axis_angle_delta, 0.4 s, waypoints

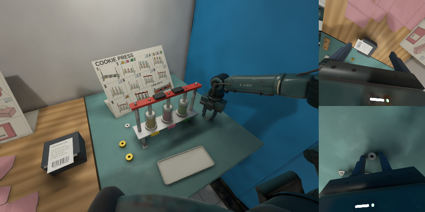R 480 -428 17, 0 0 -100, -87 -49 0, 39. L 431 340 296, 0 0 -100, 88 48 0, 110. Base. Head -19 41. Camera 109 -27 512, 71 -24 -66, -33 -95 0

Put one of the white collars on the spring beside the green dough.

right position: 0.0 0.0 -0.4; rotation: -0.02 -0.97 -0.22 0.1; gripper: 1.7
left position: 0.0 0.0 0.0
base: 0.0 0.0 0.0
head: -0.2 0.0
